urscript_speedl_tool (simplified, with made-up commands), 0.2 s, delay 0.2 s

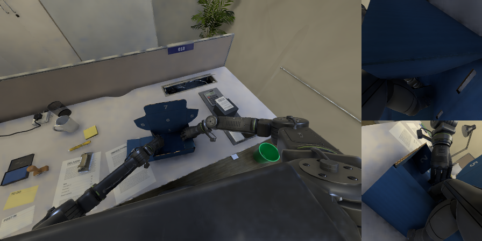R 44 684 320, -20 98 8, -96 -18 -21, 41, tips 11 14 104, 18 67 105, 3 68 105, -10 64 102, -23 65 92. L -143 699 311, -26 71 65, -93 0 -37, 0, tips 11 -33 104, 16 -44 106, 4 -42 104, -10 -40 101, -23 -41 91. Base. Camera 1458, 0 83 55, 100 0 0

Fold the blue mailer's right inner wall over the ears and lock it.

right: speedl(in_tool([0.001, -0.021, 0.005, 0.44, 0.01, -0.04]), a=5)
right: rq_move(255)
right: set_thumb([0.005, 0.038, -0.017])
right: set_index([0.001, -0.027, -0.006])
right: set_middle([-0.002, -0.021, -0.002])
right: set_ring([-0.002, -0.007, 0.000])
right: set_little([0.000, -0.005, 0.000])
left: speedl(in_tool([0.000, -0.002, -0.004, 0.00, 0.00, 0.00]), a=5)
left: rq_move(255)
left: set_thumb([0.000, 0.000, 0.000])
left: set_index([0.000, 0.000, 0.000])
left: set_middle([0.000, 0.000, 0.000])
left: set_ring([0.000, 0.000, 0.000])
left: set_little([0.000, 0.000, 0.000])
set_base([0.000, 0.000, 0.00])
